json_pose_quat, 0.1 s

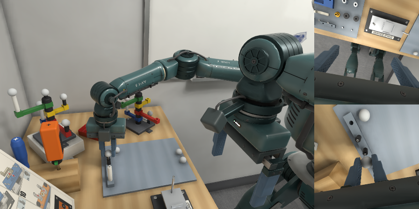R 616 -253 79, 1 0 -100, -97 26 -1, 22. L 414 78 271, 0 0 -100, 0 -100 0, 110. Base. Camera 645 306 555, -28 -84 -47, -96 29 5
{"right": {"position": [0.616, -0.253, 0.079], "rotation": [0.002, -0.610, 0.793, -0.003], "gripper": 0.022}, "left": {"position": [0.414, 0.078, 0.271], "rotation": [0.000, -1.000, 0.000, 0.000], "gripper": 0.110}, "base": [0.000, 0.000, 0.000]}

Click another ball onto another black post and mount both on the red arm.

{"right": {"position": [0.618, -0.254, 0.078], "rotation": [0.003, -0.609, 0.793, -0.006], "gripper": 0.000}}
